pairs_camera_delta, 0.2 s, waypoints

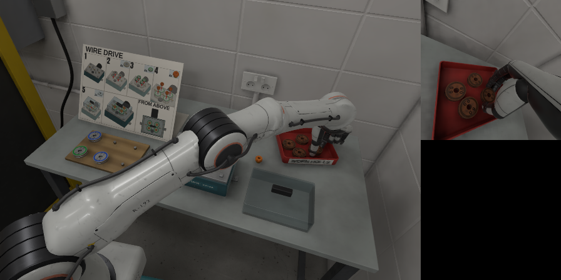R 401 29 977, -4 73 68, 61 -52 60, 41, tips 21 35 177, 34 98 178, 9 97 178, -14 60 80, -31 59 72. Base. Camera 699, 4 -73 -68

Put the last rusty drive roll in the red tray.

position x=+0 y=-1 z=-1 grip=-14 thumb thumb_x=+0 thumb_y=+9 thumb_z=-2 index index_x=-1 index_y=-4 index_z=-1 middle middle_x=+0 middle_y=-5 middle_z=-2 ring ring_x=+0 ring_y=+0 ring_z=+0 little little_x=+1 little_y=+0 little_z=+1 | base forward=+0 left=+0 turn_left=+0.0
